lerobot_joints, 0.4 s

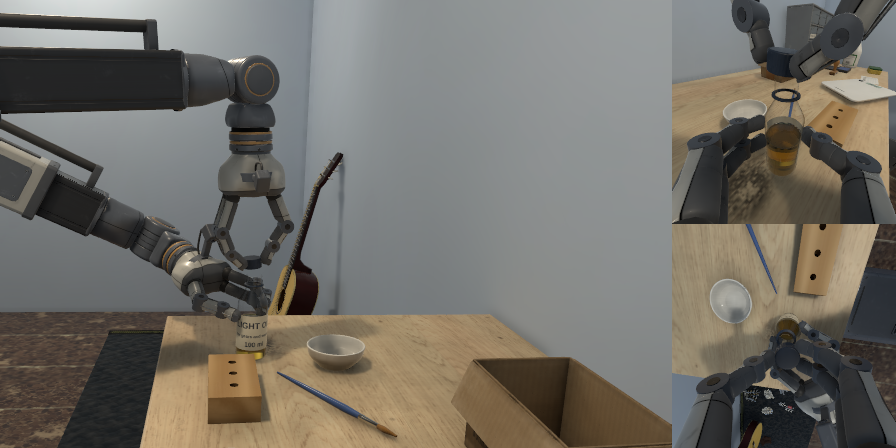R joints -22 95 186 0 -91 -169, 629 57 151, 6 2 -100, -98 -18 -7, 20, tips 0 -17 144, 12 20 146, -12 20 146. L joints 10 64 61 88 -59 -21, 621 59 70, 59 -77 -26, -79 -61 1, 34, tips 0 26 145, 12 -27 146, -12 -25 146. Torso joints 615. Camera 562 -820 350, 20 97 -17, 98 -19 6
{"right_j1.pos": -21.6, "right_j2.pos": 94.8, "right_j3.pos": 186.3, "right_j4.pos": -0.4, "right_j5.pos": -91.0, "right_j6.pos": -168.6, "right_grip.pos": 16, "right_thumb_x.pos": 0.0, "right_thumb_y.pos": -17.1, "right_thumb_z.pos": 144.3, "right_index_x.pos": 11.5, "right_index_y.pos": 20.2, "right_index_z.pos": 146.4, "right_middle_x.pos": -11.5, "right_middle_y.pos": 20.0, "right_middle_z.pos": 146.4, "left_j1.pos": 10.0, "left_j2.pos": 64.0, "left_j3.pos": 61.3, "left_j4.pos": 87.6, "left_j5.pos": -58.9, "left_j6.pos": -21.1, "left_grip.pos": 27, "left_thumb_x.pos": 0.0, "left_thumb_y.pos": 25.6, "left_thumb_z.pos": 144.6, "left_index_x.pos": 11.5, "left_index_y.pos": -26.7, "left_index_z.pos": 146.1, "left_middle_x.pos": -11.5, "left_middle_y.pos": -25.2, "left_middle_z.pos": 146.3, "t1.pos": 614.6}

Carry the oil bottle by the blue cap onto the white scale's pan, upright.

{"right_j1.pos": -21.2, "right_j2.pos": 94.3, "right_j3.pos": 187.0, "right_j4.pos": -0.4, "right_j5.pos": -90.4, "right_j6.pos": -169.0, "right_grip.pos": 4, "right_thumb_x.pos": 0.0, "right_thumb_y.pos": -12.2, "right_thumb_z.pos": 142.4, "right_index_x.pos": 11.5, "right_index_y.pos": 17.0, "right_index_z.pos": 145.6, "right_middle_x.pos": -11.5, "right_middle_y.pos": 16.5, "right_middle_z.pos": 145.5, "left_j1.pos": 9.9, "left_j2.pos": 63.5, "left_j3.pos": 64.1, "left_j4.pos": 88.0, "left_j5.pos": -58.8, "left_j6.pos": -21.7, "left_grip.pos": 16, "left_thumb_x.pos": 0.0, "left_thumb_y.pos": 5.2, "left_thumb_z.pos": 137.6, "left_index_x.pos": 11.5, "left_index_y.pos": -9.7, "left_index_z.pos": 141.1, "left_middle_x.pos": -11.5, "left_middle_y.pos": -8.4, "left_middle_z.pos": 141.3, "t1.pos": 614.7}
